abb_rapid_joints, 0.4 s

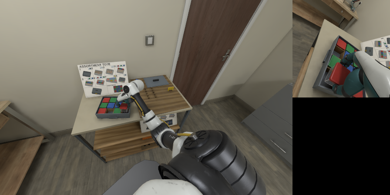R joints 28 15 96 40 -92 -36, 540 -238 98, 3 0 -100, 70 71 2, 47, tips 15 15 125, 23 77 126, 6 77 125, -9 41 63, -22 39 57. Torso joints 395. Base. Head -40 43. Camera 62 -56 661, 55 -46 -69, -64 -77 1
MoveAbsJ [27.5,14.6,96.3,39.8,-92.3,-36.2], vmax, fine, tool0;
g_MoveTo 47.4;
Set_thumb [14.9,14.8,124.6];
Set_index [23.4,77.4,125.6];
Set_middle [6.0,77.0,125.4];
Set_ring [-9.5,40.5,62.6];
Set_little [-21.5,39.4,56.7];
Set_torso [394.6];
Set_base [0.0,0.0,0.0];
Set_head [-39.5,43.2];

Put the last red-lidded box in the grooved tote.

MoveAbsJ [25.2,13.5,95.6,37.4,-89.2,-39.2], vmax, fine, tool0;
g_MoveTo 43.4;
Set_thumb [14.3,17.1,124.6];
Set_index [23.4,76.3,125.6];
Set_middle [5.9,75.4,125.2];
Set_ring [-9.5,40.7,62.5];
Set_little [-21.3,39.4,56.4];
